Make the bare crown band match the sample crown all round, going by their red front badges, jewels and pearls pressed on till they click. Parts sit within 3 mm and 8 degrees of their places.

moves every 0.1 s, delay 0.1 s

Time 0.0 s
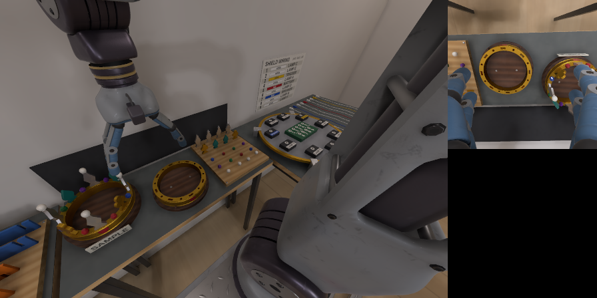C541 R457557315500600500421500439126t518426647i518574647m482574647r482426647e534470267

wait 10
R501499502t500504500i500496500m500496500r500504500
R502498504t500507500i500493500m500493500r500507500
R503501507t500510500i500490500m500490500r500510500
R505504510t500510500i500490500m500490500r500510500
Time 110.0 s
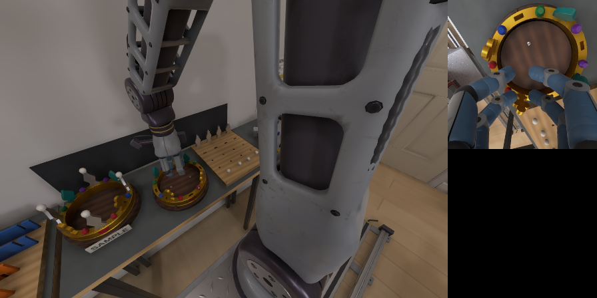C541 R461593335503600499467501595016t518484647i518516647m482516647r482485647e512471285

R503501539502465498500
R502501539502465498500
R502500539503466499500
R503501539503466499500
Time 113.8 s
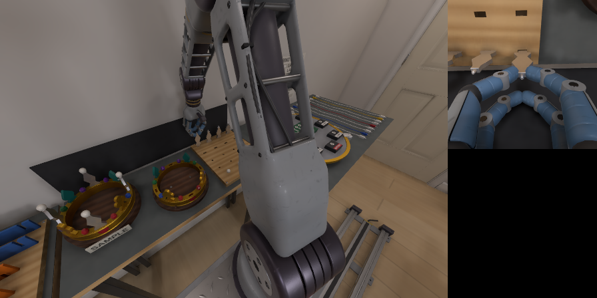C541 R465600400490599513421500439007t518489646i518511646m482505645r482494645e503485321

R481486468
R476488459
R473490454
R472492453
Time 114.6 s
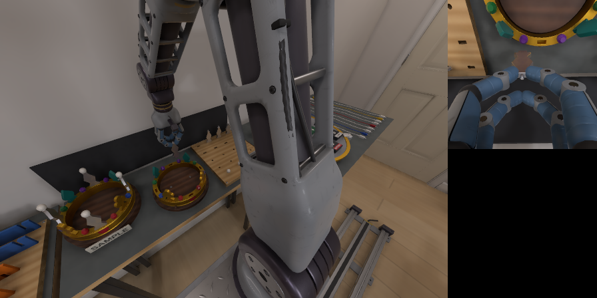C541 R446591367491599513421501439007t518489646i518511646m482505645r482494645e502476300

R494504489
hold
R500500500
hold
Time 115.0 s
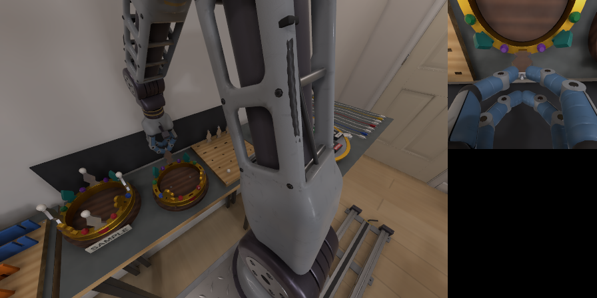C541 R443592361490599513421500439007t518489646i518511646m482505645r482494645e501476298

hold
R499501500501501500500
R498502500502501499500
R498504499
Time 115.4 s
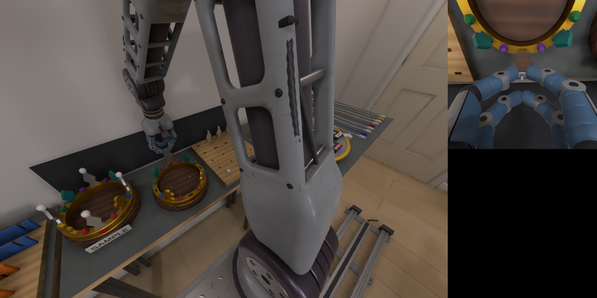C541 R442592361491599514420501440007t518489646i518511646m482505645r482494645e501476298

R499505500
R500506500
R501506500
R500500500
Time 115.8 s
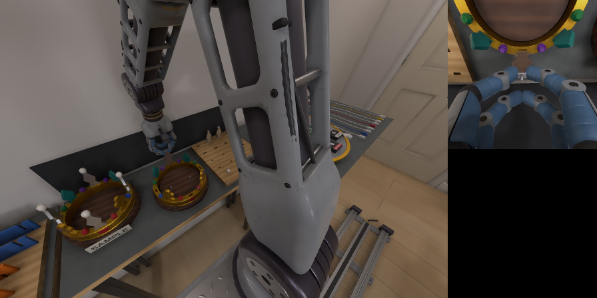C541 R442594361491599515420502440007t518489646i518511646m482505645r482494645e500476298

R500499500
hold
hold
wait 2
R500498500
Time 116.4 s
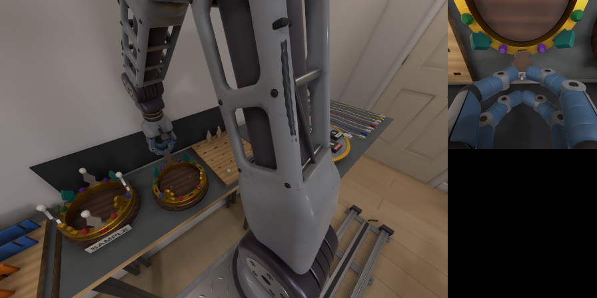C541 R442594361491599514420502440007t518489646i518511646m482505645r482494645e500476298

R500496500
R500495500
R500495500
hold
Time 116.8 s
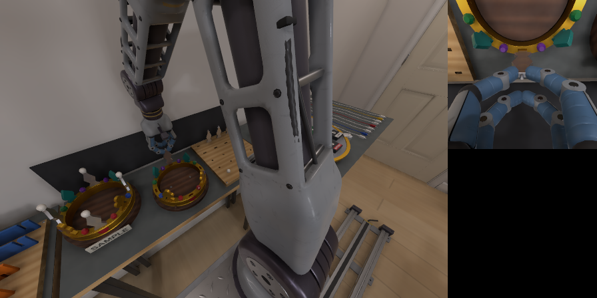C541 R442592361491599514420502440007t518489646i518511646m482505645r482494645e500476298

hold
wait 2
R500501499500500499500
R500503499
R500505500
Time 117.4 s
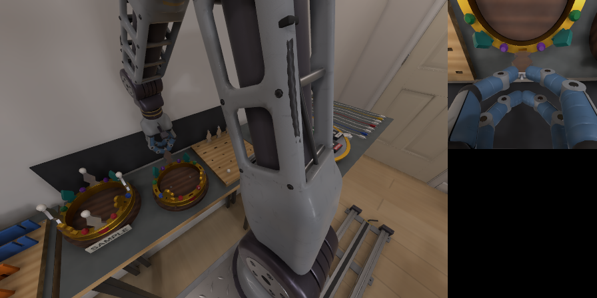C541 R442592361492599515420502440007t518489646i518511646m482505645r482494645e501476298

R501506500
R501506500
R500505500
R500505500
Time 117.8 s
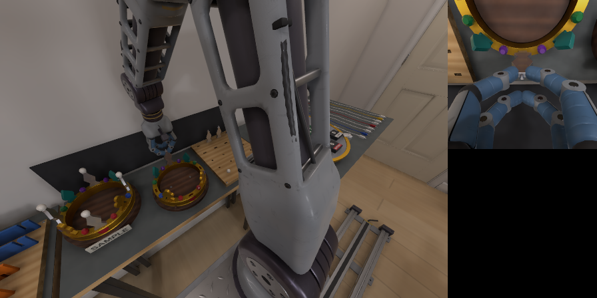C541 R442594361492599515420503440007t518489646i518511646m482505645r482494645e500476298

R500506500
R500505500
R500503500
hold
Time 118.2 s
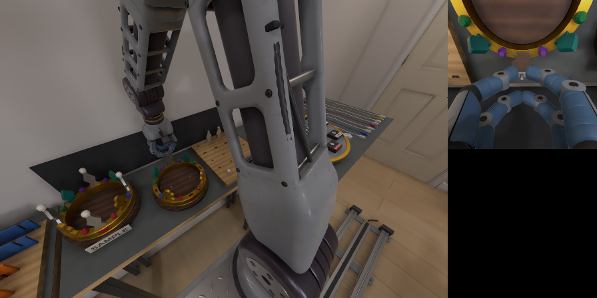C541 R442597361492599514420503440007t518489646i518511646m482505645r482494645e499477299

hold
R500500500t500512495i500483492m500484492r500516492
R500499500t500505498i500492497m500493497r500507497
Rt500499500i500500501m500500501r500500501
R500499500i500501500m500501500r500499500
R500498500
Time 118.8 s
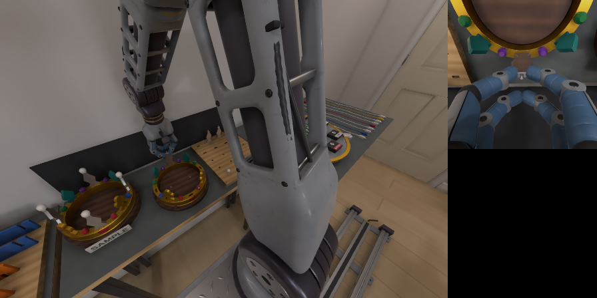C541 R442597361492599514420503440009t518487647i518512646m482506646r482493646e499477299

R500495500t500500499i500501499m500500499r500499499
R500491500t500498499i500502499m500501499r500498499
R500486501t500496500i500504500m500503500r500497500
R505483507m500503500
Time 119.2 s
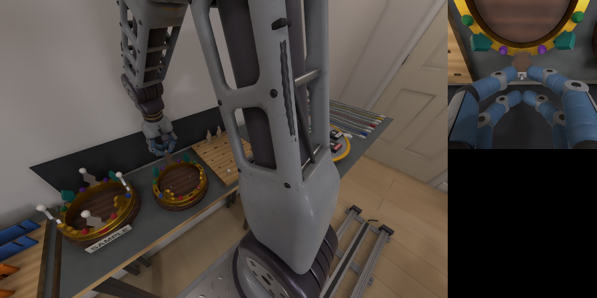C541 R442594361492599515420503440013t518486646i518514646m482507646r482491645e500476298

R512483516t500499501m500506501r500495501
R521488529i500500501m500507500r500495500
R529496540r500495501
R534503546500499500500
